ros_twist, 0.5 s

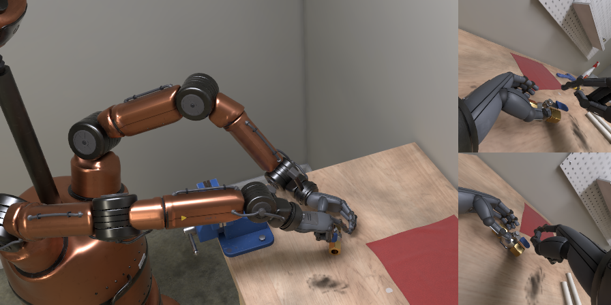R 698 144 65, 15 18 -97, 88 43 21, 0, tips 27 65 80, 25 92 102, 4 34 54, -8 32 49. L 708 213 38, 56 -82 -16, -82 -57 8, 43, tips 12 -11 105, 18 -67 105, 3 -67 105, -10 -68 102. Camera 1067 -769 1181, -42 64 -65, 88 47 -10

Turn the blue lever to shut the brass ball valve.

right_twist: {linear: {x: 0.008, y: -0.005, z: 0.000}, angular: {x: -0.07, y: -0.07, z: 0.02}}
right_gripper: {position: 0.000}
right_thumb: {thumb_x: 0.000, thumb_y: 0.000, thumb_z: 0.000}
right_index: {index_x: 0.000, index_y: 0.000, index_z: 0.000}
right_middle: {middle_x: 0.000, middle_y: 0.000, middle_z: 0.000}
right_ring: {ring_x: 0.000, ring_y: 0.000, ring_z: 0.000}
left_twist: {linear: {x: 0.000, y: -0.001, z: -0.001}, angular: {x: 0.00, y: 0.00, z: 0.01}}
left_gripper: {position: 0.043}
left_thumb: {thumb_x: 0.000, thumb_y: 0.000, thumb_z: 0.000}
left_index: {index_x: 0.000, index_y: 0.000, index_z: 0.000}
left_middle: {middle_x: 0.000, middle_y: 0.000, middle_z: 0.000}
left_ring: {ring_x: 0.000, ring_y: 0.000, ring_z: 0.000}
